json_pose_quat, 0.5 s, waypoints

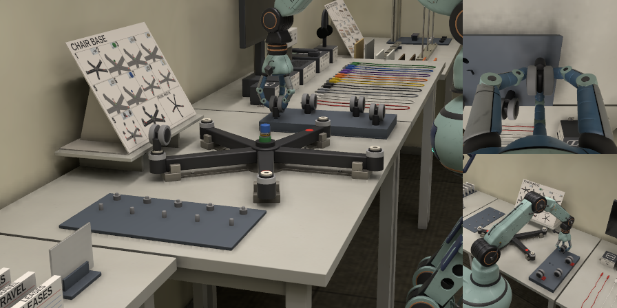R 552 -172 75, 0 1 -100, 87 -50 0, 37, tips 0 -27 145, 23 15 145, -21 12 144. Base. Camera -111 2016 582, 34 -90 -28, -94 -34 -2
{"arm": {"position": [0.552, -0.172, 0.075], "rotation": [0.003, -0.865, -0.502, -0.001], "gripper": 0.037, "thumb": [0.000, -0.027, 0.145], "index": [0.023, 0.015, 0.145], "middle": [-0.021, 0.012, 0.144]}, "base": [0.000, 0.000, 0.000]}

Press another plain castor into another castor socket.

{"arm": {"position": [0.583, -0.123, 0.121], "gripper": 0.022, "thumb": [0.000, 0.002, 0.130], "index": [-0.011, -0.008, 0.120], "middle": [0.009, -0.005, 0.124]}}
